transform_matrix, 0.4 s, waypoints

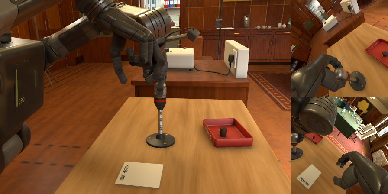R 459 -242 1073, 0 0 -100, 100 0 0, 36, tips 15 21 124, 24 72 125, 6 72 125, -10 41 66, -22 39 59. L 520 -1 976, 0 0 -100, -6 -100 0, 33, tips 15 -22 125, 24 -70 125, 7 -71 126, -10 -40 66, -22 -39 60. Base. Camera 485 -734 1187, -2 95 -30, 100 1 -3
right matrix: -0.003 1.000 0.003 0.459 1.000 0.003 0.003 -0.242 0.003 0.003 -1.000 1.073; gripper: 0.036; thumb: 0.015 0.021 0.124; index: 0.024 0.072 0.125; middle: 0.006 0.072 0.125; ring: -0.010 0.041 0.066; little: -0.022 0.039 0.059
left matrix: 0.998 -0.062 0.001 0.520 -0.062 -0.998 0.000 -0.001 0.001 0.000 -1.000 0.976; gripper: 0.033; thumb: 0.015 -0.022 0.125; index: 0.024 -0.070 0.125; middle: 0.007 -0.071 0.126; ring: -0.010 -0.040 0.066; little: -0.022 -0.039 0.060
base: 0.000 0.000 0.000

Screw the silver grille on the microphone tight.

right matrix: -0.007 1.000 0.005 0.459 1.000 0.007 0.006 -0.241 0.006 0.005 -1.000 1.073; middle: 0.006 0.073 0.125; little: -0.021 0.040 0.059
left matrix: 0.927 -0.374 -0.001 0.520 -0.374 -0.927 0.002 -0.001 -0.001 -0.001 -1.000 0.975; gripper: 0.015; thumb: 0.018 -0.058 0.111; index: 0.022 -0.054 0.121; middle: 0.005 -0.054 0.119; ring: -0.010 -0.040 0.063; little: -0.021 -0.039 0.057
